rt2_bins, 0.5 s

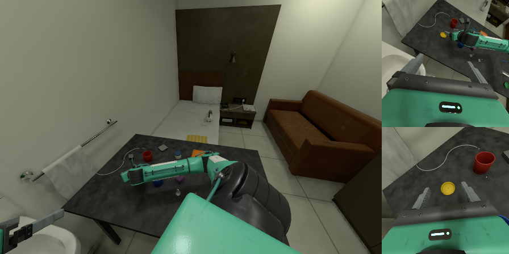R 683 -343 129, 78 -25 -57, -32 -95 -2, 80. L 530 -7 392, 36 -66 -66, -81 -58 13, 110. Base. Camera 100 -78 775, 42 -73 -53, -87 -50 0

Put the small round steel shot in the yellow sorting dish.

0 112 134 136 128 128 128 70 128 128 128 128 128 128 0 128 128 128
